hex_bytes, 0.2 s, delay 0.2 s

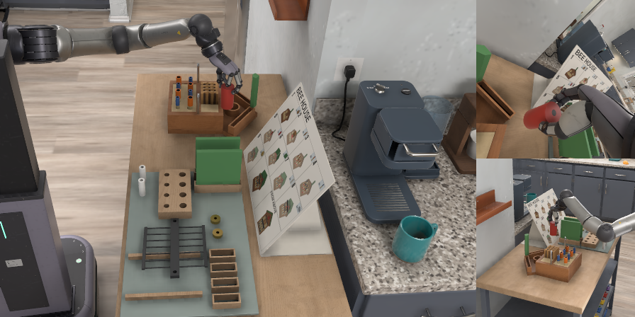R 22 873 1350, -1 100 0, 86 1 -51, 34, tips 13 16 104, 20 62 105, 6 62 105, -8 36 47. Base. Camera 1897, 4 65 76, 100 -6 0

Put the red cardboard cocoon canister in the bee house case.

A1672F8DE800800800C2B800800800800800800800800800800800800800800800
